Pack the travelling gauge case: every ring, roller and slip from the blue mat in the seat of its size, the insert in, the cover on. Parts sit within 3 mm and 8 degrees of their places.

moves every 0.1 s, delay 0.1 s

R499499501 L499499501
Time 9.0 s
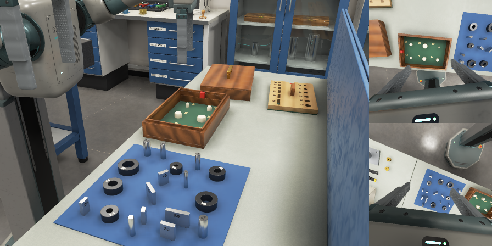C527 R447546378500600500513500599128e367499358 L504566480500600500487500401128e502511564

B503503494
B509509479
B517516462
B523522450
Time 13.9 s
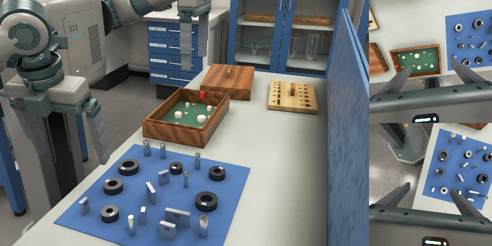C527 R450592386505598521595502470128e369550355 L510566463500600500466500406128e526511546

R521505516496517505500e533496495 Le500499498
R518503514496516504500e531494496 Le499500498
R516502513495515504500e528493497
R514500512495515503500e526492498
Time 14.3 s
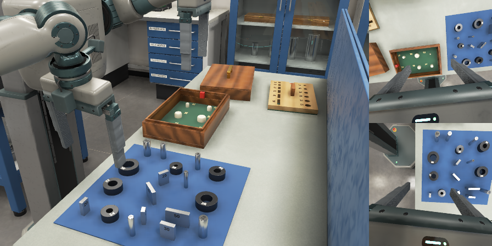C527 R458594392502599514585506448128e380549353 L510566463500600500466500406128e526511546

R513499510494514503500e526489499
R512499509494513502500e522489499
R510498507494511501500e520490500
R508498506495510501500e518489501
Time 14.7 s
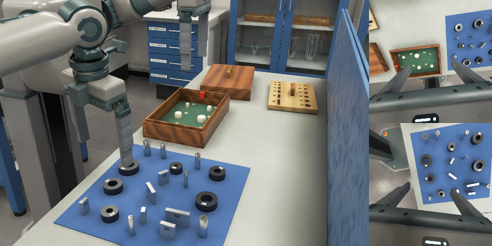C527 R462594395501600507576504435128e388545353 L510566463500600500466500406128e526511546

R506498505496509501500e515490501
R506498504496508501500e511490500
R505498504496506500500
R503497503497505500500
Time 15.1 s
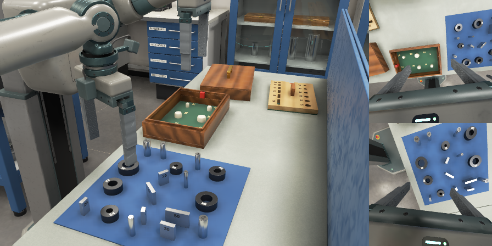C527 R465594396500600503569502428128e393541353 L510566463500600500466500406128e526511546

hold
R500498502499502500500
hold
hold
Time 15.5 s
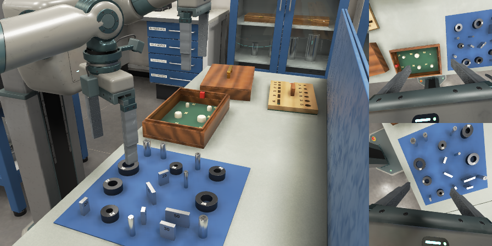C527 R465594396500600500567500425128e394541353 L510566463500600500466500406128e526511546

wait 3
R499498502
hold
R499498502
hold
hold
R507502507 L506501509500497500500
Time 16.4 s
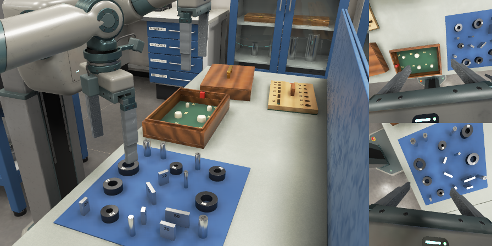C527 R465593397500600500567500425128e394541353 L510566463500600500466500406128e526511546

R517505512500500500460 L513502517499494500460
R528510519500500500460e536494504 L523504528499489500460
R537512524499500500460e546494506 L530506535499486500460
R543515528499500500460 L536507542500482500460
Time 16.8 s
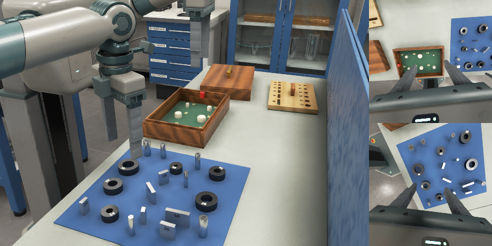C527 R475597403499600500567500425059e404539354 L518568473500600499479499402064e529512555

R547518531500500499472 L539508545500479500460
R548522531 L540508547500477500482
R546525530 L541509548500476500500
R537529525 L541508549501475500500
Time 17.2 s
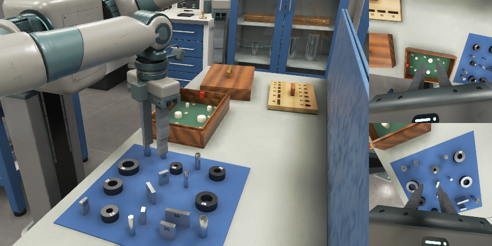C527 R492605413500600500566500425046e424540359 L533571489500600499507499400032e531515572

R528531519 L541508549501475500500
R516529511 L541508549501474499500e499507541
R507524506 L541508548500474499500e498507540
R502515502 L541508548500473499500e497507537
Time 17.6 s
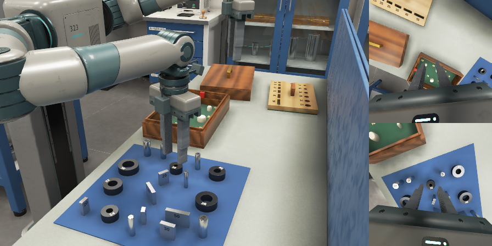C527 R498614417500600500566500425046e433545362 L545574503500600500534500406032e531518587

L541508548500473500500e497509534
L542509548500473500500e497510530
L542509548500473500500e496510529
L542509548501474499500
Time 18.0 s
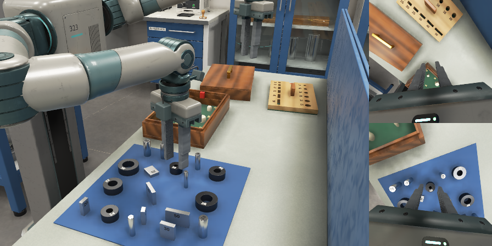C527 R498616417500600500566500425046e433546362 L560577520500600499562500422032e530521599

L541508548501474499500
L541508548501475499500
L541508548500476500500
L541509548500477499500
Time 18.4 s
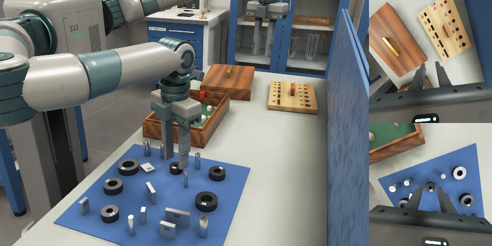C527 R498616417500600500566500425046e433546362 L577581539499600500585500447032e528525607

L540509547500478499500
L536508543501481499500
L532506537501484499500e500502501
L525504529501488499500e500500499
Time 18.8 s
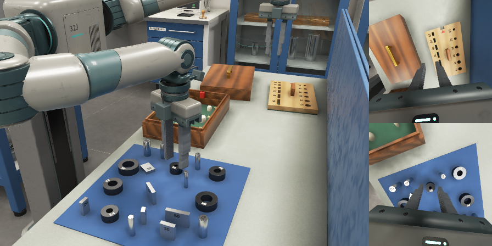C527 R498616417500600500566500425046e433546362 L588584552500600500594500466032e528527611

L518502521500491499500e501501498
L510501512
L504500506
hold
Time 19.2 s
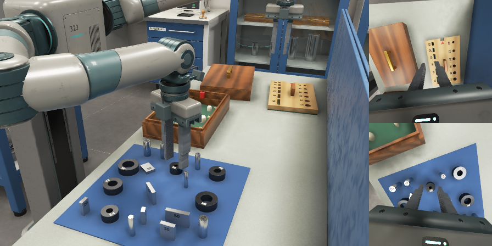C527 R498616417500600500566500425046e433546362 L593585557500600500596500474032e527527611

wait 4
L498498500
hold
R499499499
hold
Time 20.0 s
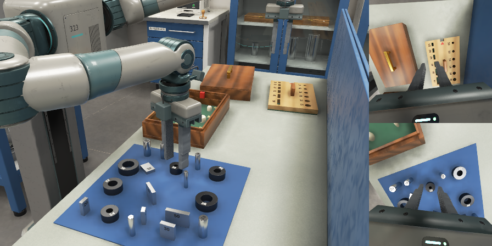C527 R498616417500600500566500425046e433546362 L593584557500600500596500474032e527527611

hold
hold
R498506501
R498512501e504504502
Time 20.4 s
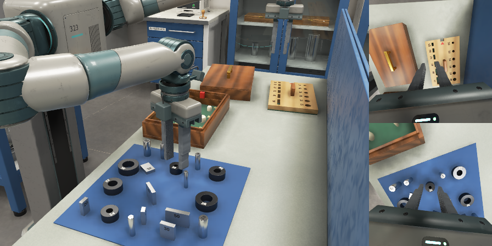C527 R498617417500600500566500425046e433546362 L593584557500600500596500474032e527527611

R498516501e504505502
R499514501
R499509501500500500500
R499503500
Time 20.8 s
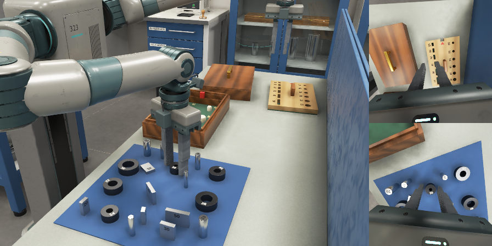C527 R498622417500600500566500425046e433548362 L593584557500600500596500474032e527527611

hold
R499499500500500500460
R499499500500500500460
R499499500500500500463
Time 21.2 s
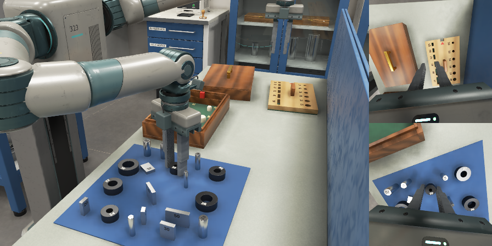C527 R498622417500600500566500425030e433548362 L593584557500600500596500474032e527527611

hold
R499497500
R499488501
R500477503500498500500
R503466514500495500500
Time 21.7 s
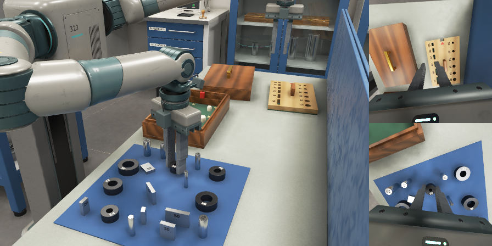C527 R498619417500600500567500426030e433547362 L593584557500600500596500474032e527527611

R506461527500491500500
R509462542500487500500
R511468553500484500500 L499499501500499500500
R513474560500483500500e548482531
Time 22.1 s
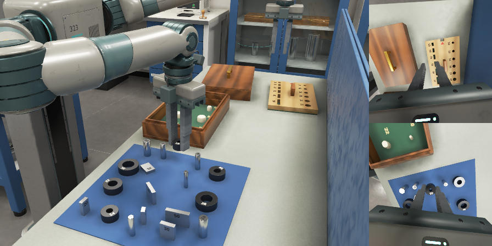C527 R501606429500600500576500435030e443540367 L593584557500600500597500474032e527527611

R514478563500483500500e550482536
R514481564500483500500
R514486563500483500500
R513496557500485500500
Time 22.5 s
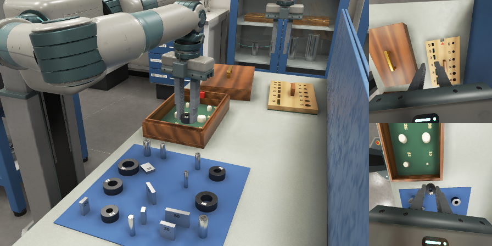C527 R506600451499600499588500453030e460534381 L593584558500600500597500474032e527527611

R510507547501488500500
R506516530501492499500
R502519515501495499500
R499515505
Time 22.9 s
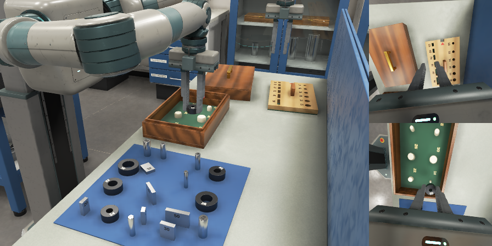C527 R509604464500600499593500463030e469537389 L593585558500600500597500474032e527527611

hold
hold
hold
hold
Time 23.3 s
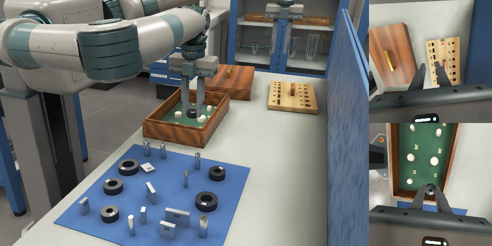C527 R509606465500600500593500464030e470538390 L593584558500600500597500474032e527527611

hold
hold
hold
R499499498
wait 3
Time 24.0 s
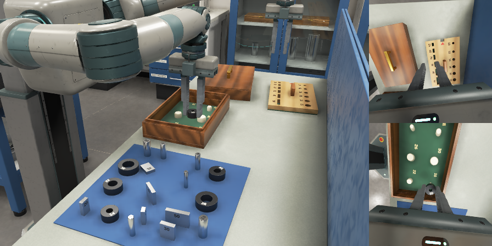C527 R509606464500600500593500464030e469538389 L593584558500600500597500474032e527527611

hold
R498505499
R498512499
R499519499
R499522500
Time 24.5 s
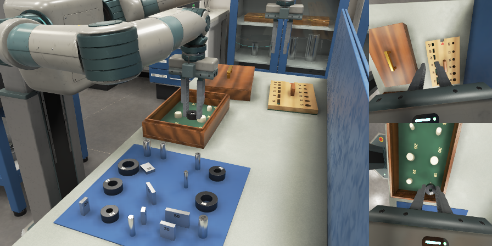C527 R509609464500600500593500464030e469541389 L593584558500600500597500474032e527527611

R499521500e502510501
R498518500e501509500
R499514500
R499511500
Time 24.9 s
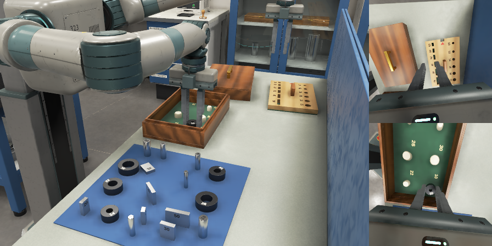C527 R509617464500600500593500464030e470544389 L593584558500600500597500474032e527527611

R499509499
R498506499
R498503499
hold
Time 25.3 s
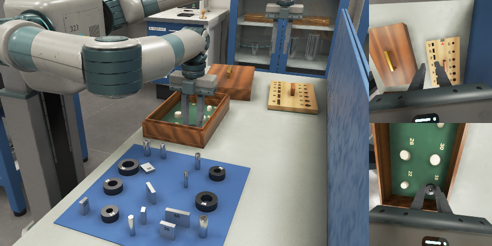C527 R509620464500600500593500464030e470546389 L593584558500600500597500474032e527527611

hold
R499500500500500500510
hold
hold
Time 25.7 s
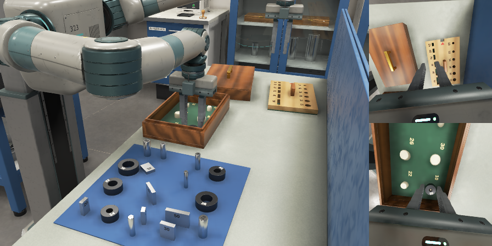C527 R509620464500600500593500464040e470546389 L593584558500600500597500474032e527527611

hold
R499494499
R499484499
R499472499
R499461498500502500500
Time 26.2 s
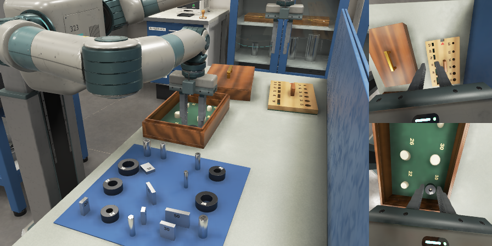C527 R509617464500600500593500464040e470544389 L593584558500600500597500474032e527527611

R502458489500506500509
R506462472500511500500
R510473457500516500500
R512485446500519500500
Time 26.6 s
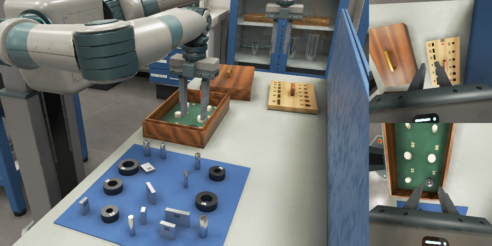C527 R511604459500600500590500456049e465537385 L593584558500600500597500474032e527527611

R513494442500520500500
R513500441500521500500e475502478
R514503441500521500500e476502480
R514504442499521500500
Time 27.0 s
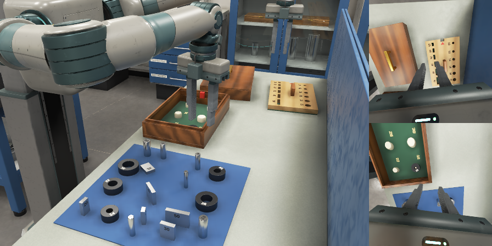C527 R516602439499600500577501436049e456537377 L593584557500600500597500474032e527527611

R514507442499521499500
R513512443499520499500
R511519451500518499500
R508526463500515500500
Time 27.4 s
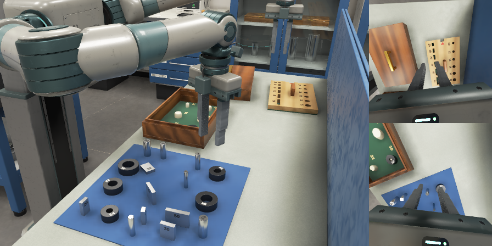C527 R521605419500600500558500419049e449540371 L593584557500600500597500474032e527527611

R505528477499511500500
R502526489
R500519497
hold
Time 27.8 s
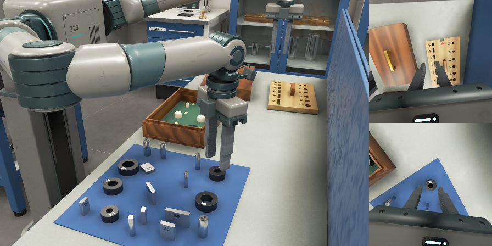C527 R523615411499600500548500412049e448545370 L593584557500600500597500474032e527527611

R499503501
hold
hold
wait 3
R499499501
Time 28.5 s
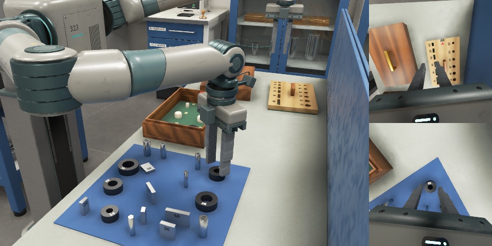C527 R523616411500600500548500412049e448545370 L593584557500600500597500474032e527527611

hold
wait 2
R499506500
R499512501
R499515501
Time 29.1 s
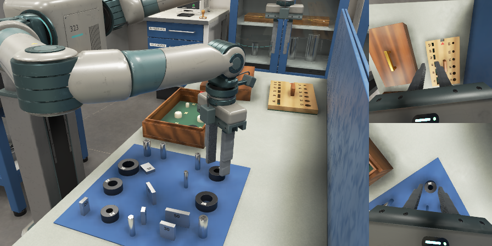C527 R523618411500600500548500412049e449546370 L593584557500600500597500474032e527527611

R499513501
R499508500
hold
hold
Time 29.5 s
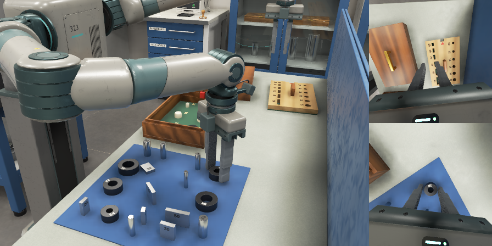C527 R523622412500600500548500412049e449548370 L593584557500600500597500474032e527527611

R499499500500500499460
R499499500500500500460
R499499500500500500460
R499499500500500500490
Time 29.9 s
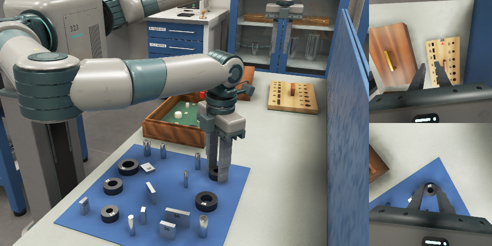C527 R523622412500600500548500412039e449548370 L593584557500600500597500474032e527527611

R499498500500500500490
R499488500500500500490
R499476501
R499461506
R499454515e506476506
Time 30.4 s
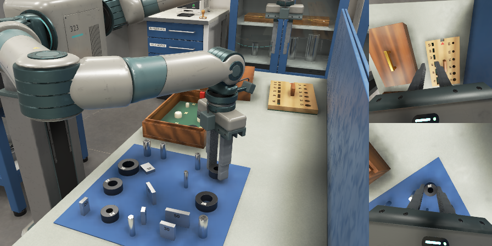C527 R523616412500600500548500412039e449545370 L593584557500600500597500474032e527527611

R499457532500501500500e514476512
R500466549e522480518
R500478561500502500500e529485524
R501486566
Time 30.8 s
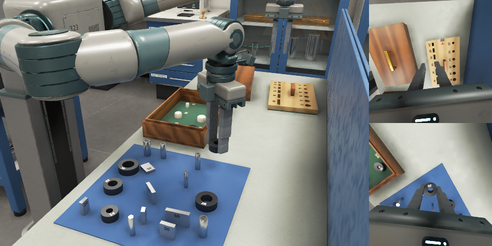C527 R523604423500600500547500412039e455537376 L593584557500600500597500474032e527527611

R500490568
R500492568501501500500
R500492568501502500500
R500493568
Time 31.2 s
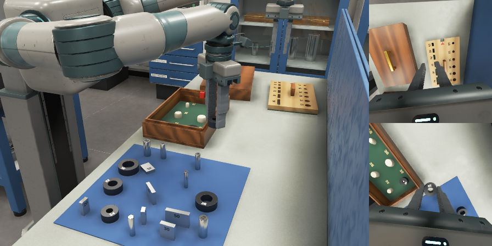C527 R524601447500600500546500411039e467534387 L593584557500600500597500474032e527527611

R499493568500502500500
R499492568
R500492568500502500500
R500493568e529492549
